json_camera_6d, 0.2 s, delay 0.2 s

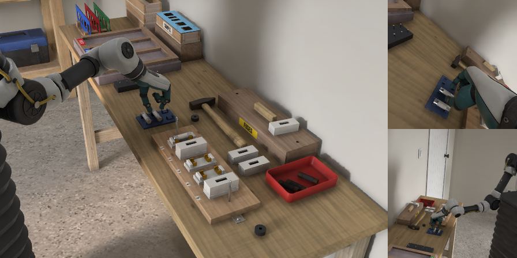R -112 -67 1290, -1 83 55, 89 -24 38, 11, tips 15 28 125, 15 65 126, 6 43 74, -10 40 66, -21 39 60. Base. Camera 1504, 1 -83 -55
{"arm": {"position": [-0.112, -0.067, 1.290], "rotation": [-0.449, -0.498, 0.742, 0.894, -0.241, 0.379], "gripper": 0.011, "thumb": [0.015, 0.028, 0.125], "index": [0.015, 0.065, 0.126], "middle": [0.006, 0.043, 0.074], "ring": [-0.010, 0.040, 0.066], "little": [-0.021, 0.039, 0.060]}, "base": [0.000, 0.000, 0.000]}

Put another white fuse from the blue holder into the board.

{"arm": {"position": [-0.112, -0.047, 1.304], "rotation": [-0.444, -0.500, 0.744, 0.896, -0.237, 0.375], "gripper": 0.011, "thumb": [0.016, 0.028, 0.124], "index": [0.015, 0.065, 0.125], "middle": [0.006, 0.043, 0.073], "ring": [-0.010, 0.040, 0.066], "little": [-0.022, 0.039, 0.060]}, "base": [0.000, 0.000, 0.000]}
